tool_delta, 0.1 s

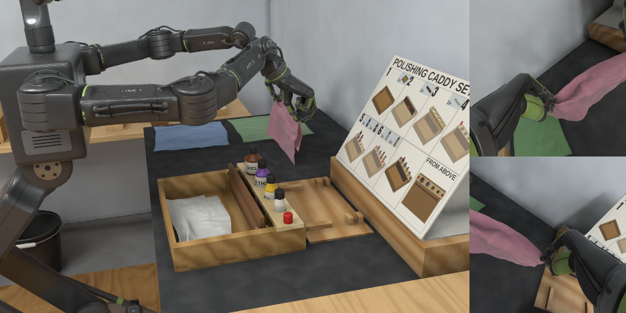R 154 430 1288, -2 100 6, 99 1 17, 0, tips 12 46 121, 22 45 124, 6 60 123, -10 43 56, -22 42 50. L 119 425 1490, 0 100 -5, -99 -1 -15, 0, tips 15 -37 123, 25 -48 125, 5 -55 123, -10 -43 56, -22 -42 51. Base. Camera 591, -2 39 92, 100 5 0

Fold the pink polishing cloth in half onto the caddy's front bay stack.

R500500498500500500500t505508497i498492496m500499500r500500500l501500500 L501500497t501486495i495510495m500503499r500500500l500500500 B500500500
